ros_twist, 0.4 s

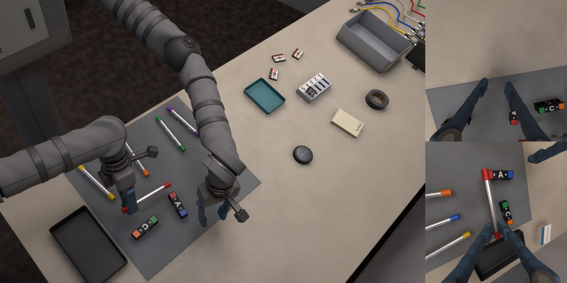R 566 -13 72, 36 -6 -93, 92 -14 36, 14. L 736 136 61, 16 -6 -98, -36 -93 0, 41. Camera 840 -201 1008, -25 46 -85, 70 70 17

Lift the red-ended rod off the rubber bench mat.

right_twist: {linear: {x: 0.000, y: 0.000, z: 0.000}, angular: {x: 0.00, y: 0.00, z: 0.00}}
right_gripper: {position: 0.000}
left_twist: {linear: {x: -0.130, y: -0.066, z: 0.002}, angular: {x: 0.09, y: 0.27, z: 0.24}}
left_gripper: {position: 0.041}
